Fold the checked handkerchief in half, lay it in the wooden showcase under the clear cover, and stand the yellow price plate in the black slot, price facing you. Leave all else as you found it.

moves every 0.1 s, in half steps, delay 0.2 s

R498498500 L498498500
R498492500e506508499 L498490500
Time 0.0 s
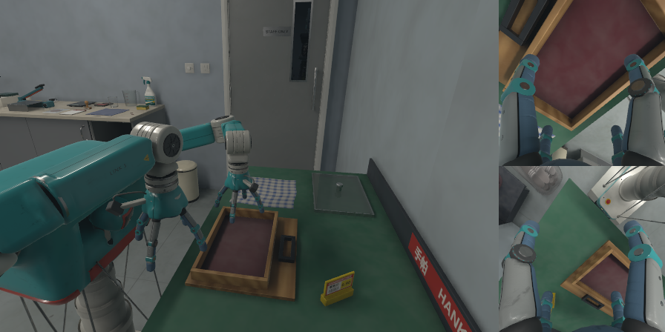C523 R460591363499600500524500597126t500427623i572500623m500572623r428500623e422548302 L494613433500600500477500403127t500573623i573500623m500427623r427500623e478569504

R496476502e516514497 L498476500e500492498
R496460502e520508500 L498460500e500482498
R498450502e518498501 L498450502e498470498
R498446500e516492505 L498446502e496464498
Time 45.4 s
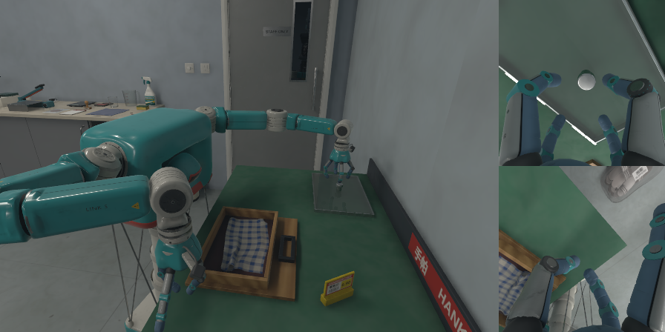C523 R468608349500600500402500518012t500487623i596500609m500513623r406500610e398555329 L599628521500600500600500491072t500543623i543500623m500457623r458500623e532572549

L523522505
L518536503t500495500i495500500m500505500r505500500
L507544502t500495500i495500500m500505500r505500500
L501544504t500495500i494500500m500505500r505500500
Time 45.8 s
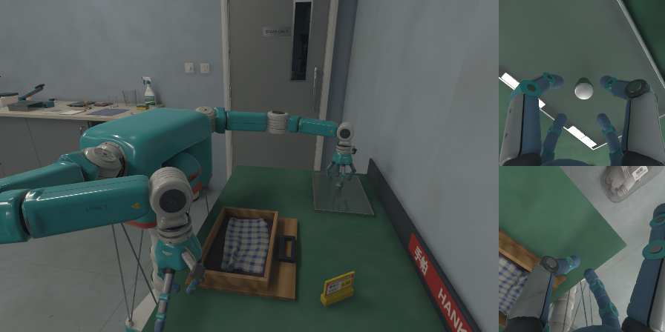C523 R468608349500600500402500518012t500487623i596500609m500513623r406500610e398555329 L602632521500600500600500491064t500539623i539500623m500461623r461500623e533573544

L501534502t500495500i494500500m500505500r505500500
L500518500t500495500i494500500m500506500r505500500
Lt500495500i494500500m500506500r505500500
Lt500495500i494500500m500506500r505500500
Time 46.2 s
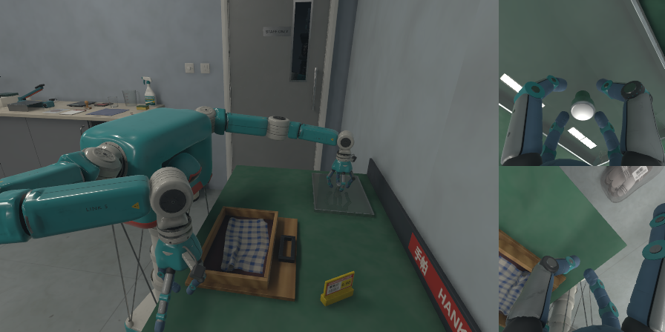C523 R468608349500600500402500518012t500487623i596500609m500513623r406500610e398555329 L603641522500600500600500491053t500533623i533500624m500466623r466500623e533578539

Lt500495500i494500500m500506500r505500500
Lt500495500i494500500m500506500r505500500
Lt500495500i494500500m500506500r505500500
Lt500495500i494500500m500506500r505500500
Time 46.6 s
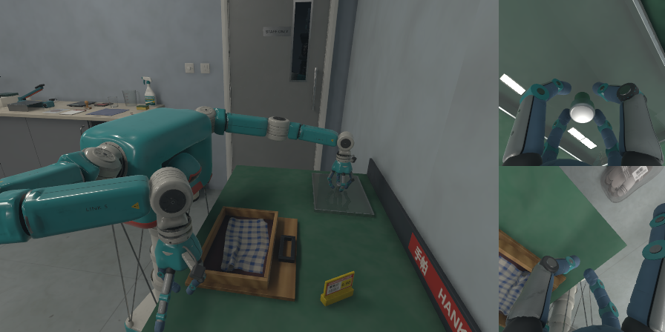C523 R468608349500600500402500518012t500487623i596500609m500513623r406500610e398555329 L603642522500600500600500491040t500527623i526500624m500473623r472500623e533578538

Lt500495500i494500500m500506500r505500500
Lt500495500i494500500m500506500r505500500
Lt500495500i494500500m500506500r505500500
Lt500495500i494500500m500506500r505500500
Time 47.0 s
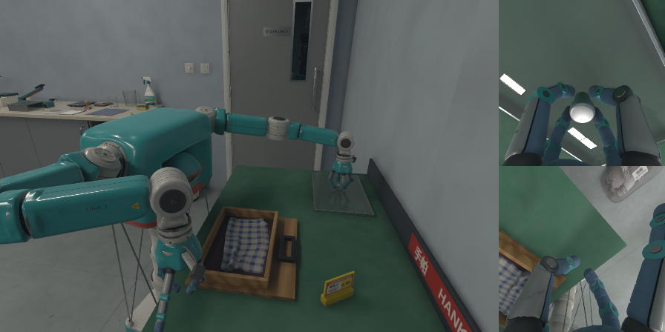C523 R468608349500600500402500518012t500487623i596500609m500513623r406500610e398555329 L603642522500600500600500491028t500521623i520500624m500480624r477500623e533578538

Lt500495500i493500499m500501499r505500500
L498498501t500495500i493500499r501500500
Lt500499499i497500499m500504498r502500499
Lt500489494i484500491m500520491r517500492
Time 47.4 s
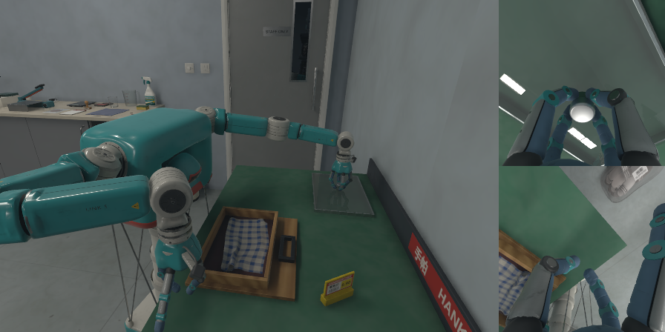C523 R468608349500600500402500518012t500487623i596500609m500513623r406500610e398555329 L603641522500600500600500491021t500516624i514500624m500482624r481500624e533578538

Lt500481487i472500480m500532480r530500481
Lt500481488m500530481
Lr528500482
hold
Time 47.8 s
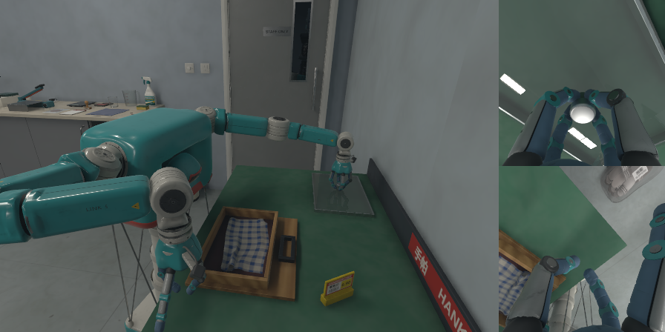C523 R468608349500600500402500518012t500487623i596500609m500513623r406500610e398555329 L603642522500600500600500491016t500514622i512500623m500484623r483500623e533578538

Lm500529481r529500482
Lt500481488i473500480m500530480r529500481
Li472500480r530500480
Li472500479m500531479r531500479
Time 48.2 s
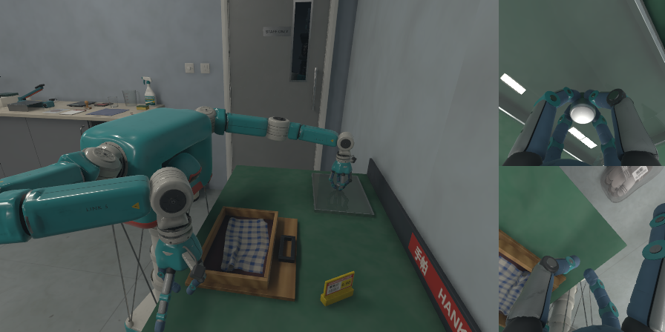C523 R468608349500600500402500518012t500487623i596500609m500513623r406500610e398555329 L602642522499600500600501491016t500513622i512500623m500484623r483500623e533578538

Lt500480487i471500478m500532478
L500492500r532500478
L502492499t500479486i470500477m499533477r532500477
Li470500476m499534476r533500476
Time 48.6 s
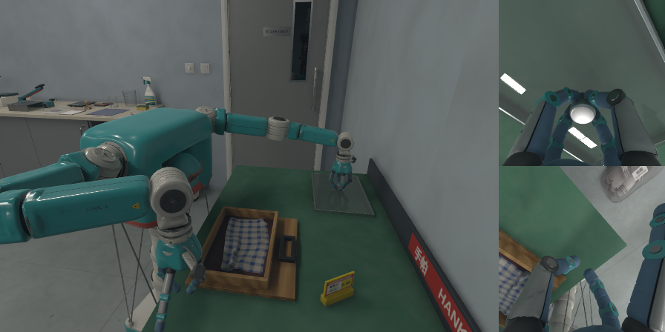C523 R468608349500600500402500518012t500487623i596500609m500513623r406500610e398555329 L602642522499600500600501491016t500513622i511500623m500484623r483500623e533578538

L500494500i469500476m499534475
Lt500478485i469500475m499535474r534500475
Li468499474m499535474r534499474
L498482501t500477484i468499473m499536472r535499473
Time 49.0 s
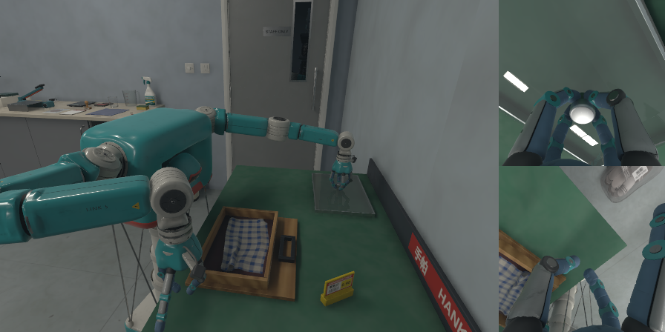C523 R468608349500600500402500518012t500487623i596500609m500513623r406500610e398555329 L603641522499600500600501491016t500513622i511500622m500484623r483500623e533578537

L498460501i467499473m499536472
L498436501i467499472m499537471r536499472
L495414497i467499472m499537471
L482416485
